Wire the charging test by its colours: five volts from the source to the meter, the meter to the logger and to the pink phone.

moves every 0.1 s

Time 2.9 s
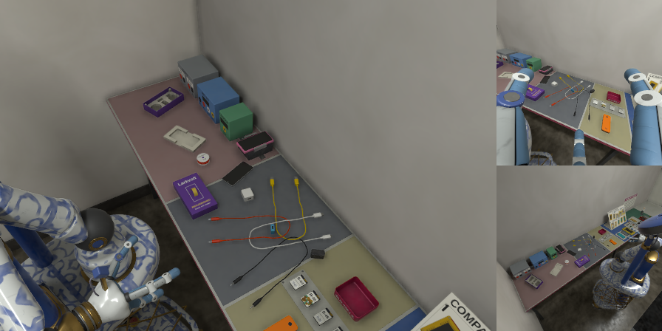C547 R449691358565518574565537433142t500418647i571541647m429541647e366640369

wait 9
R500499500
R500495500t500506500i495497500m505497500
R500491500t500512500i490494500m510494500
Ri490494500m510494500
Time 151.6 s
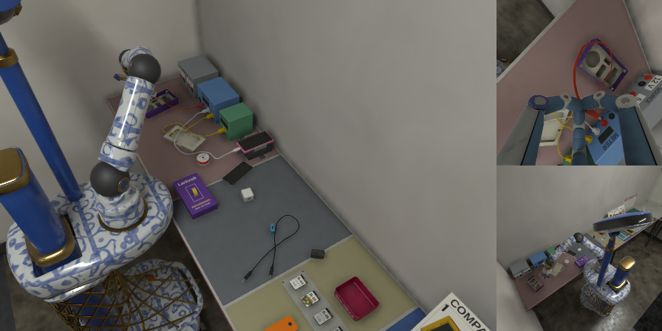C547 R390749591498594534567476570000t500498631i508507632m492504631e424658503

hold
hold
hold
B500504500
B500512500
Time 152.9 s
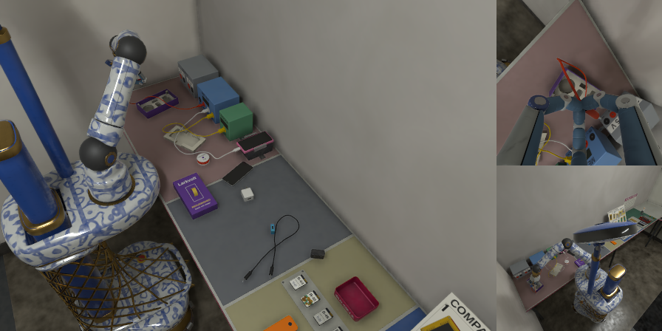C547 R374749620498594534568476570000t500498631i508507632m492504631e409658529

B500532499
B500525499
B500517499
B500508500
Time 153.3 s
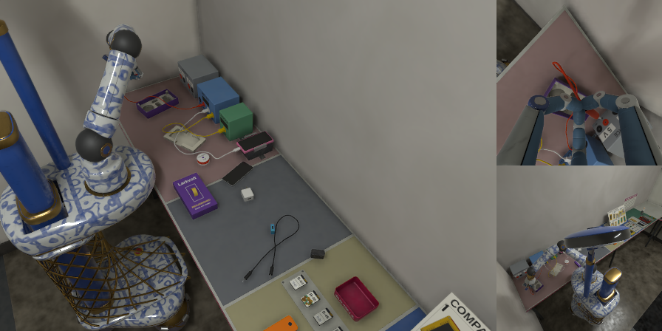C547 R370749628498594534568476569000t500498631i508507632m492504631e404658539

hold
hold
hold
hold
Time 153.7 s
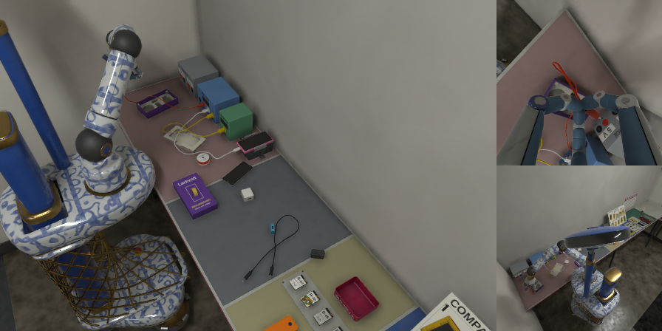C547 R370749628498594534568476570000t500498631i508507632m492504631e403658539

R514506505
R529513510
R541520514502500499500
R547523516503500498500
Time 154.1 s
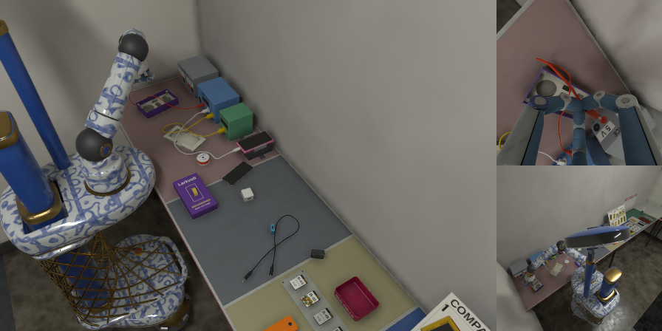C547 R383756633499594535568475569000t500498631i508507632m492504631e408662541

R548527517502500497500t500514489i481487483m518490484
R548531517500500498500t500516487i479486480m520489481e520531511
R541534515498500499500t500518484i477485476m522488478e519536512
R534535512497500500500t500518483i476484474m523487476e514537512
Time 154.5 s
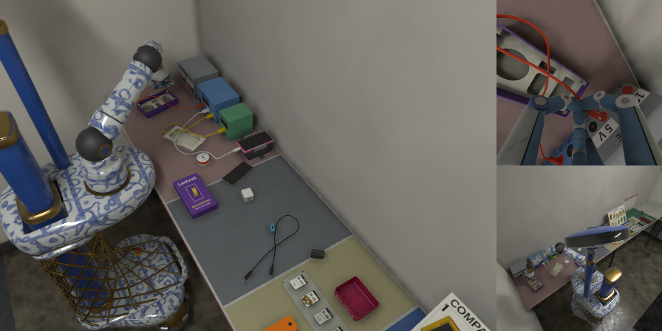C547 R402770640500594534567475570000t500498631i508507632m492505631e416675546

R528529512
R525521513i477484475
R519512511500500500500
R513507507
